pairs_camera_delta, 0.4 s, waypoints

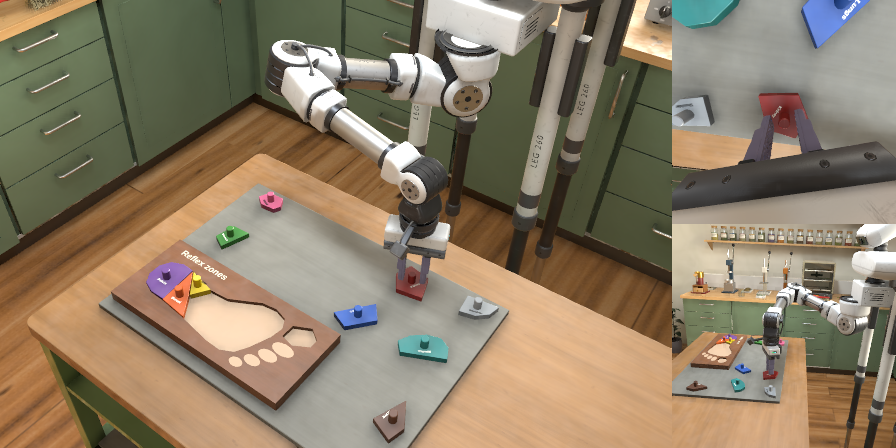R 144 95 1321, -1 75 66, -97 -17 18, 30. Base. Camera 1000, 1 -74 -67

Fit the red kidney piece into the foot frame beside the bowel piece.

position x=+0 y=+4 z=+4 rotation rx=-0.1 ry=+0.0 rz=+0.0 grip=-30 | base forward=+1 left=+0 turn_left=+0.0
